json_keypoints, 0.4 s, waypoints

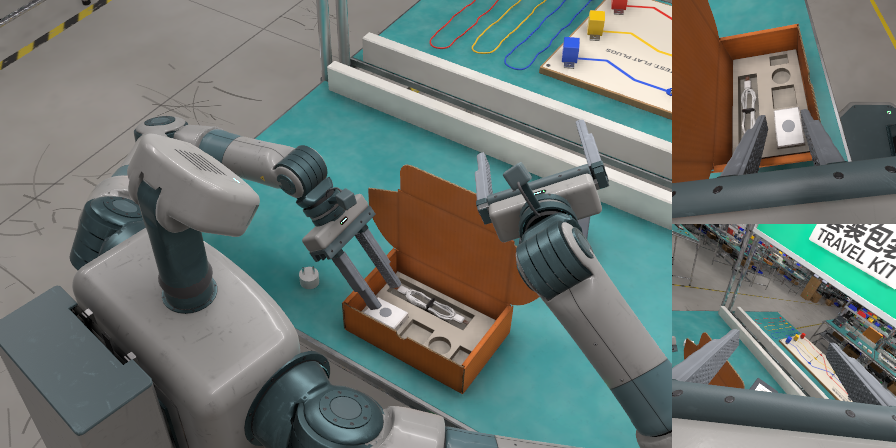R 531 -153 485, 72 67 -19, 69 -63 37, 128. L 442 57 88, 11 -62 -77, -99 -17 0, 49. Base. Camera -292 -707 1317, 45 54 -71, 73 -68 -5
{"right": {"points": [444.7, -233.9, 508.1, 479.8, -106.9, 458.0, 581.4, -199.9, 512.2]}, "left": {"points": [429.2, 131.5, 180.8, 408.4, 50.8, 87.8, 476.5, 62.5, 88.1]}, "base": [0.0, 0.0, 0.000]}

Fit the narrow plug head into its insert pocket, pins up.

{"right": {"points": [444.4, -232.9, 508.3, 479.5, -105.9, 458.2, 581.1, -198.8, 512.5]}, "left": {"points": [480.6, 276.2, 213.7, 436.9, 208.8, 118.1, 505.4, 199.4, 118.4]}}
